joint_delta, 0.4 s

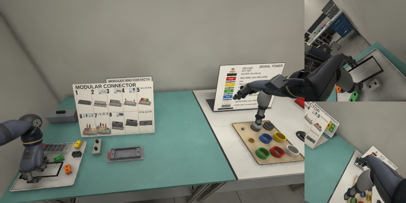R joints 20 123 -17 133 93 -43 42, 408 -364 337, 0 0 -100, 100 0 0, 96, tips 15 -12 123, 21 106 124, 4 106 125, -13 107 122, -28 104 102. L joints 73 63 -101 79 97 -99 -165, 395 460 48, 0 0 -100, 100 -2 0, 56, tips 15 -11 124, 24 -81 125, 6 -82 125, -10 -40 58, -21 -40 52. Torso joints 738. Base. Head -6 43. Camera 133 -8 655, 73 -7 -68, -10 -99 0

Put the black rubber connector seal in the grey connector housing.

R499500502499501499500500 L547455495577546473633484t503468494i499517497m500513497r499499499l500499499 B500500500
